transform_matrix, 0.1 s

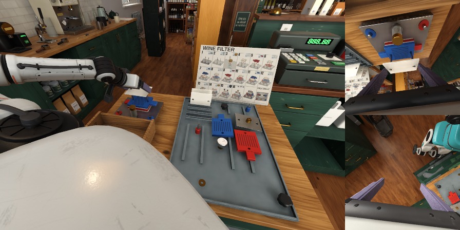R 360 -421 419, 0 0 -100, 0 100 0, 128. L 341 663 138, 55 47 -69, -65 76 0, 109. Base. Head 54 41. Camera 119 68 505, 44 61 -66, 81 -59 0
right matrix: -1.000 0.002 0.000 0.360 0.002 1.000 0.001 -0.421 0.000 0.001 -1.000 0.419; gripper: 0.128
left matrix: -0.521 -0.652 0.551 0.341 -0.452 0.758 0.470 0.663 -0.724 -0.004 -0.690 0.138; gripper: 0.109
base: 0.000 0.000 0.000
head: 0.943 0.721

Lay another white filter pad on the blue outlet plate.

left matrix: -0.521 -0.651 0.552 0.341 -0.449 0.759 0.471 0.664 -0.726 -0.003 -0.688 0.112; gripper: 0.099
